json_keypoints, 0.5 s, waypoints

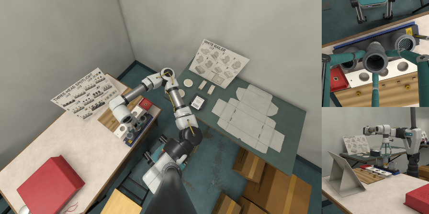R 389 -17 151, 0 0 -100, 60 80 0, 49, tips 0 -31 198, 27 16 199, -27 15 199. Base. Camera 130 -45 988, 25 -25 -93, -70 -71 0
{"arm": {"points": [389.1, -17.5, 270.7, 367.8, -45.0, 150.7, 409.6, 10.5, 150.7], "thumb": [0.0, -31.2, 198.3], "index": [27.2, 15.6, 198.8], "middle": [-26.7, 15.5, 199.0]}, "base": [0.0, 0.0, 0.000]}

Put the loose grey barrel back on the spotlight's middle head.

{"arm": {"points": [388.2, -17.4, 228.4, 371.4, -38.9, 108.4, 404.2, 4.6, 108.4], "thumb": [0.0, -13.2, 194.3], "index": [1.9, 0.7, 191.1], "middle": [-0.7, 1.3, 190.1]}, "base": [-0.1, -0.1, 0.000]}
